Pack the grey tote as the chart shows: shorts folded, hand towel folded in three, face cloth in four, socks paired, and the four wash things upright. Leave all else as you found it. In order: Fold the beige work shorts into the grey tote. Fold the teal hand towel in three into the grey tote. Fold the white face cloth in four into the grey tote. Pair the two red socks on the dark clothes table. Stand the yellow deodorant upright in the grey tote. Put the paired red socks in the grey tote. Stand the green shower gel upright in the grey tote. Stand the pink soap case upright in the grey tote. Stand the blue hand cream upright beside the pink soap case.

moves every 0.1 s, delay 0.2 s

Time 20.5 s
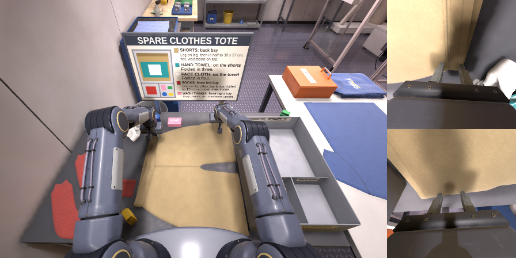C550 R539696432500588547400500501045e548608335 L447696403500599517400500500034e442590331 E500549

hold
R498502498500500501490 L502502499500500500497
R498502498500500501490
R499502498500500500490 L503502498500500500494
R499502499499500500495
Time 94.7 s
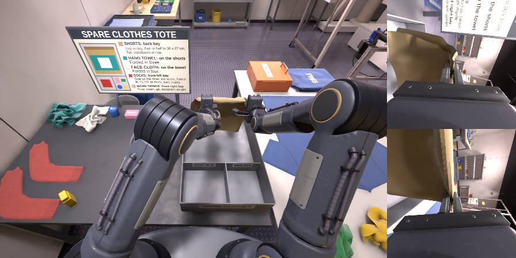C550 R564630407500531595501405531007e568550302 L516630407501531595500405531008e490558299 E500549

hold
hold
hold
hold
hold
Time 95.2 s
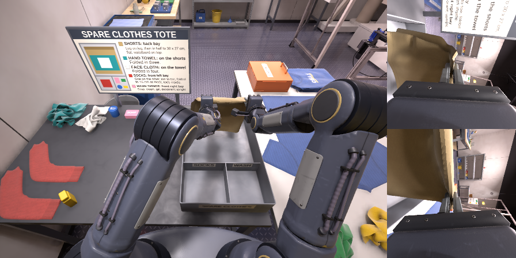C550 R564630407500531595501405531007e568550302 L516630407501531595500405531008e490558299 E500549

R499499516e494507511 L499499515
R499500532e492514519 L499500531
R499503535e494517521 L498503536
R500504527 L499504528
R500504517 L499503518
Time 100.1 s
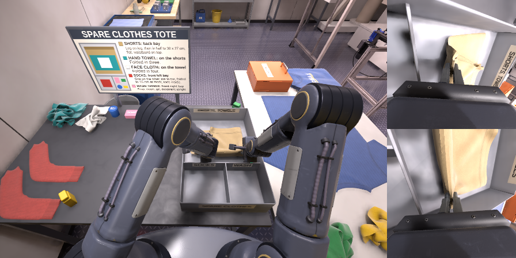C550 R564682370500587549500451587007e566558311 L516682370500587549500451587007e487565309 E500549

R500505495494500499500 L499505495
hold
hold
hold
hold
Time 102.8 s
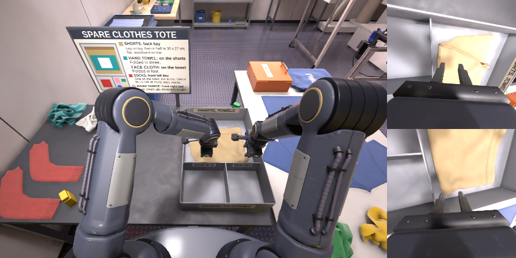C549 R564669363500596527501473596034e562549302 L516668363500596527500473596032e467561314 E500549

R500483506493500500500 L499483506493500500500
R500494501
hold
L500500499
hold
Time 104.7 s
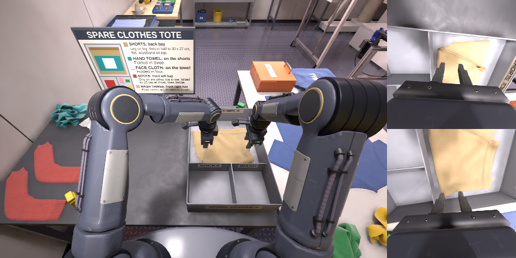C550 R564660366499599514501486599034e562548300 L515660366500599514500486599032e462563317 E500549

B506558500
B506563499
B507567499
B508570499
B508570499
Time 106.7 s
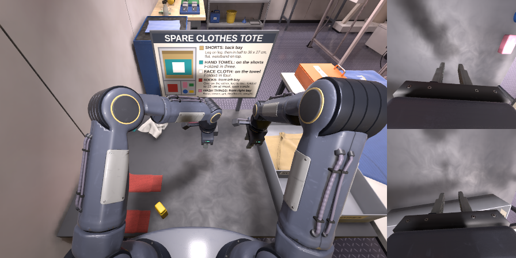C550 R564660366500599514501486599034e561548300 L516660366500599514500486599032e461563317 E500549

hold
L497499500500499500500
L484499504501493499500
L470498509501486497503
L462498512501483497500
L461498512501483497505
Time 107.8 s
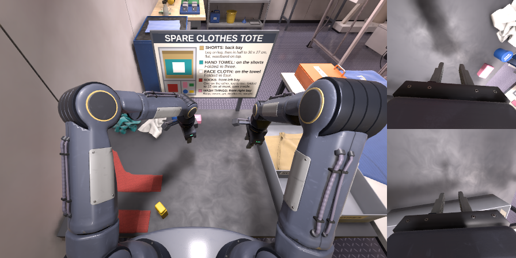C550 R564660366500599514501486599034e561548300 L494659374501599517464485592037e449560314 E500549

L463498512502483497504
L463498512502483497500
L462498512501482498505
L463498512501482497500
L463498512501483497503
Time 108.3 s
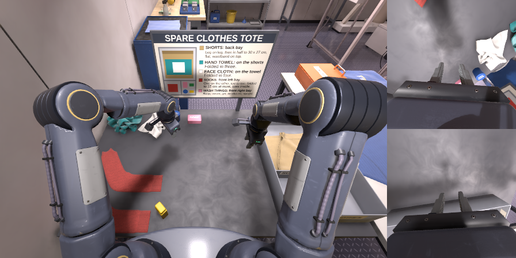C550 R564660366500599514501486599034e561548300 L474659381501598519436486576037e440559312 E500549

L463498512502483497500
L462498512502483498500
L464499511501483498500
L464498512501483497500
L463498512502483497500
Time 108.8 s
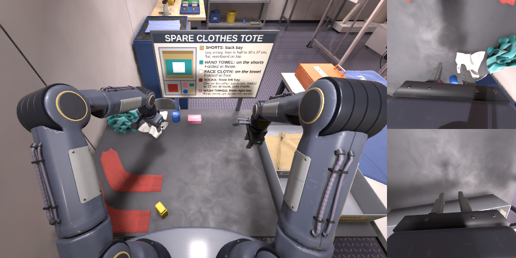C550 R564660366500599514501486599034e561548300 L454658388499598522415488551044e434560311 E500549

L462498512502483497504
L463499512501483497500
L463499512501483497505
L464498511502483497500
L465497511502484498500
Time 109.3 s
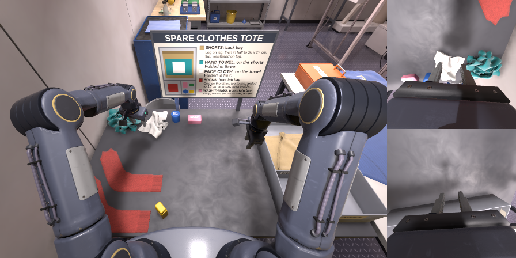C550 R564660366500599514501486599034e561548300 L434658395497597523402493521048e428563313 E500549

L479498506501490499500
hold
L500499499
hold
hold
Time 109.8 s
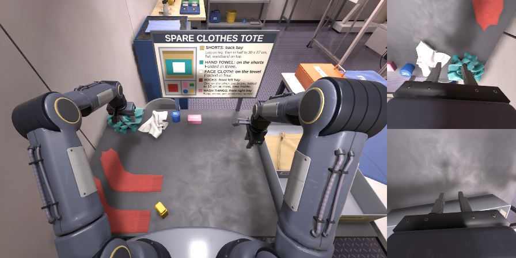C550 R564660366500599514501486599034e561548300 L421657400496597524400496499049e425567314 E500549

hold
hold
L501498499
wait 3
L493514506503500499500
L486529513507500499500
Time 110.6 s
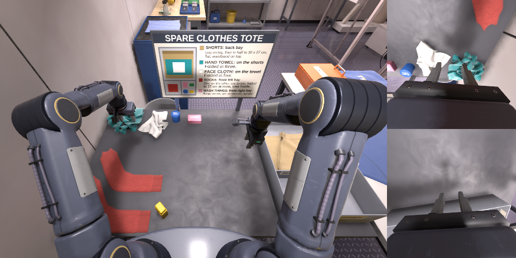C550 R564660366500599514501486599034e561548300 L421657400496597524400496499049e425567314 E500549

L483535516508500499500
L485532515509501499497
L488530514509501498500
L490527513509500498500
L493526512509500499500
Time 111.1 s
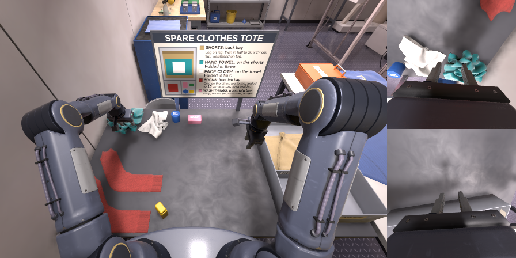C550 R564660366500599514501486599034e561548300 L414672407498593536400498500049e420576318 E500549

L496525511508500499500
L498523511505500499500
L499521511502500500500
L500520510
L501518509
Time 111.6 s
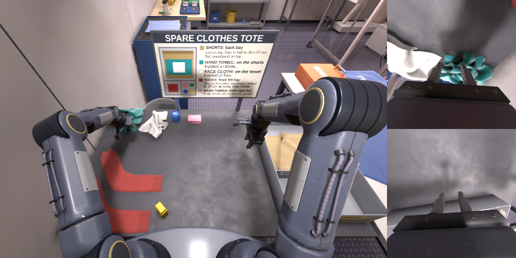C550 R564660366500599514501486599034e561548300 L411686414500588547400500500046e415587322 E500549

L501515507
L500513505
L500508503
L501506501
hold
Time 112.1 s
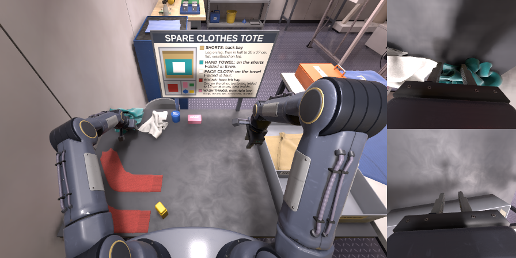C550 R564660366500599514501486599034e561548300 L411695419500588547400500499046e417598326 E500549

hold
hold
L501504499500500499493
hold
hold
L502504498499501499500
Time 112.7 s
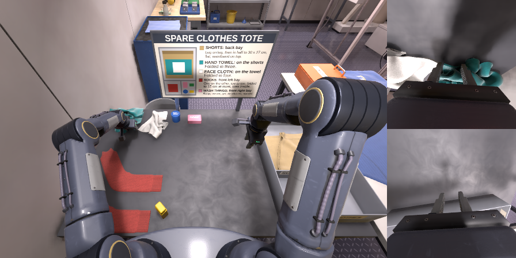C549 R564660366500599514501486599034e561548301 L410695419499588548400499499046e417599327 E500549

L501501498
hold
hold
L500500498500500499494
hold
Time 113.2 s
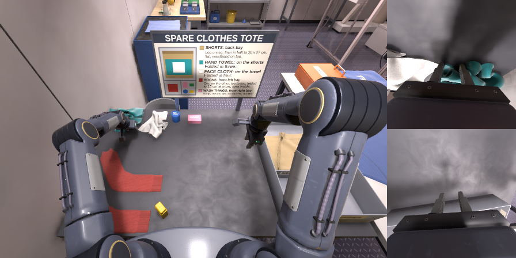C550 R564660366500599514501486599034e561548300 L411696419499588547400499500039e417600327 E500549

hold
hold
L501500499
L501500499500500500495
hold
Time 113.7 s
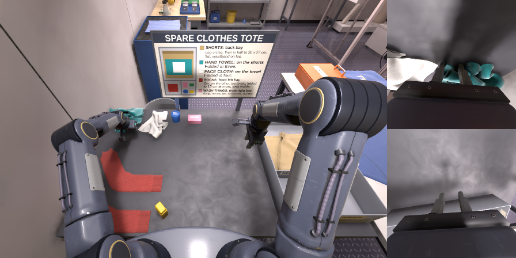C550 R564660366500599514501486599034e561548300 L411696419500588547400500500033e417600326 E500549

hold
hold
L501499499500500500494
hold
hold
hold
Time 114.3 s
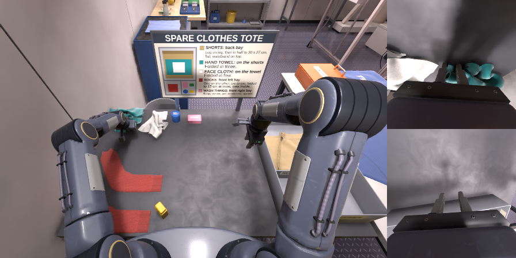C550 R564660366500599514501486599034e561548300 L411696419500588547400500500022e417600326 E500549

L501499499500500500494
hold
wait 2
L500499499500500500494
hold
hold
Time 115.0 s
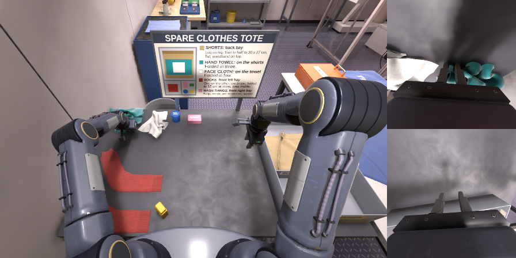C550 R564660366500599514501486599034e561548300 L411696419500588547400500500016e417600326 E500549

hold
L500499499500500500497
L500499499500500500497
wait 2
L501499499500500500495
hold
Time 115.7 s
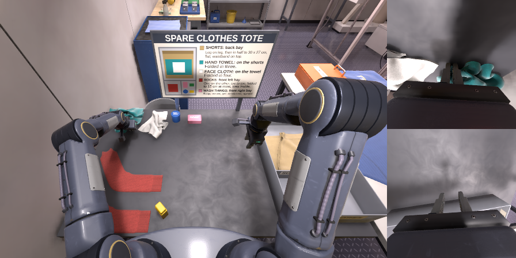C550 R564660366500599514501486599034e561548300 L411696419500588547400500500006e417600326 E500549

hold
hold
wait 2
L499494497
L498489495
L497484494
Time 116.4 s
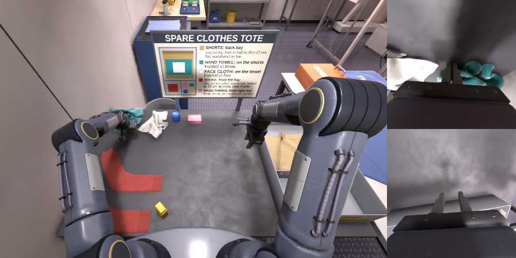C550 R564660366500599514501486599034e561548300 L411696419500588547400500500003e417600326 E500549

L497482494
L497479494
L497477494
L497475494
L497474494
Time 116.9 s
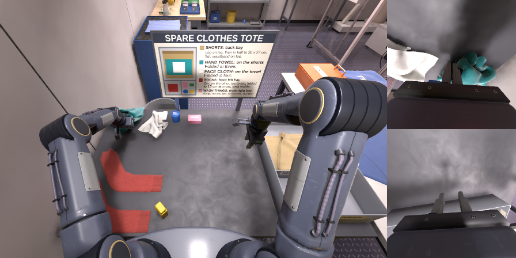C550 R564660366500599514501486599034e561548300 L409687416500588547400500500003e415592323 E500549

L497472495501500500500e495483489
L496468495502500500500
L496464494503500500500
L496460495503500500500
L495455495503500500500
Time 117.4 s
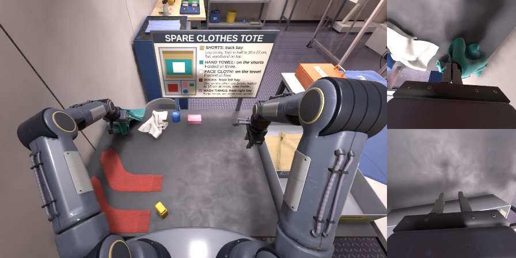C550 R564660366500599514501486599034e561548300 L407672414500587549400500500003e413582318 E500549

L495453495502500500500
L495451495503500500500
L497451495503500500500
L497449495502500500500
L497449496502500500500
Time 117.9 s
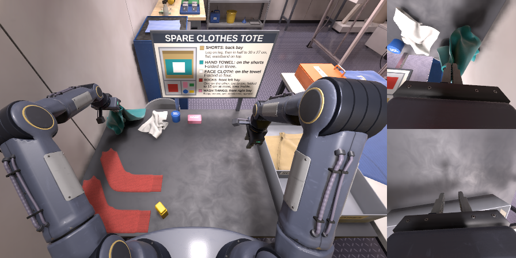C550 R564660366500599514501486599034e561548300 L404648411500585553400500500003e412569309 E500549

L498451496503500500500
L499450496504500500500
L500451496505500500500
L500449496506500500500
L501449496507500500500
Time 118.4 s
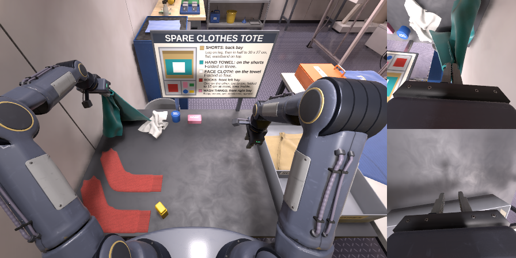C550 R564660366500599514501486599034e561548300 L403621410500581558400500500003e413559300 E500549

L501445496508500500500
L502442497508500500500
L502442497507500500500
L501441497507500500500
L502442496507500500500
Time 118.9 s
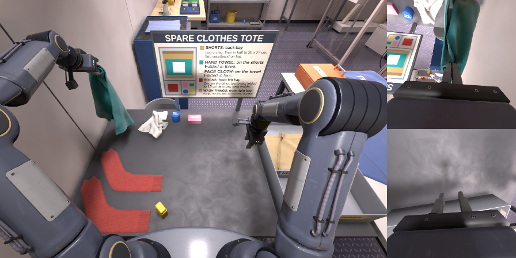C550 R564660366500599514501486599034e561548300 L403592408500573568400500500003e415551291 E500549

L502445496508499500500
L502449497508499500500
L502469498
L501490499
hold
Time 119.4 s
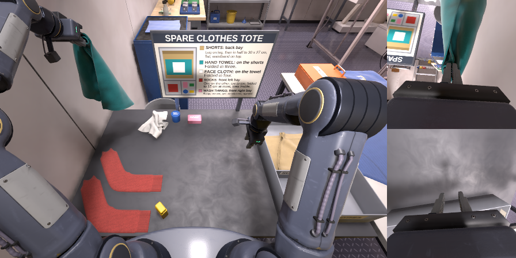C549 R564660366500599514501486599034e561548300 L404564407500564577400501499003e418547287 E500549

hold
L500499498501500501500
hold
L501491498502500500500
L502474497504500500500
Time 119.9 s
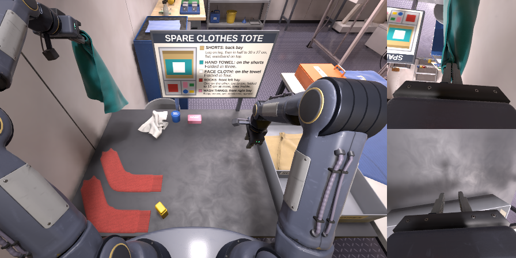C550 R564660366500599514501486599034e561548300 L404563407500563577400500499003e418547287 E500549

L503462495506500500500
L503463495508500500500
L503470495508500500500
L503478495508500500500
L504485494506500500500
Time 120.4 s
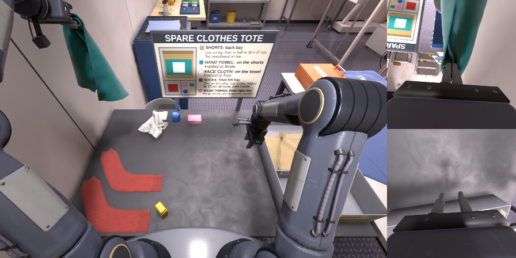C550 R564660366500599514501486599034e561548300 L405549406500556583400500500003e419546286 E500549

L505491493
L507495492
L509496491499500500500
L512496489
L515496487499500500500
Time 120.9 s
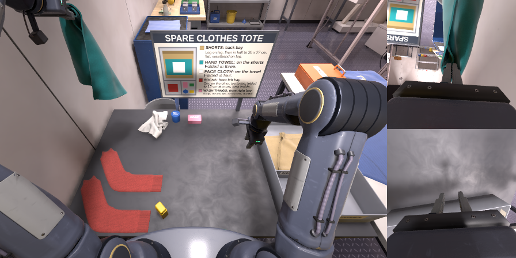C550 R564660366500599514501486599034e561548300 L407544403500550586400500500003e420544281 E500549

L518495485
L521495485499500500500
L523496484
L525497483499500500500
L527497481499500500500
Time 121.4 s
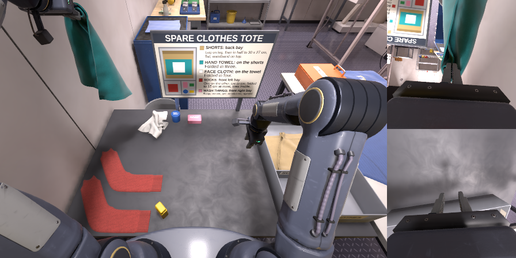C549 R564660366500599514501486599034e561548300 L416542396500552585400500500003e422540274 E500549

L530497480498500500500
L531497479
L534497478
L535497478499500500500
L537498477
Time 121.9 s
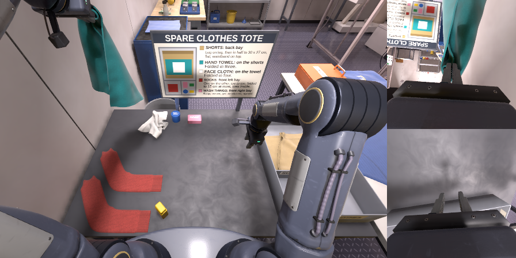C549 R564660366500599514501486599034e561548300 L432541386500554584400500499003e424537265 E500549

L538498476499500500500
L539498475
L542497473499500500500
L542498473
L543499473499501500500
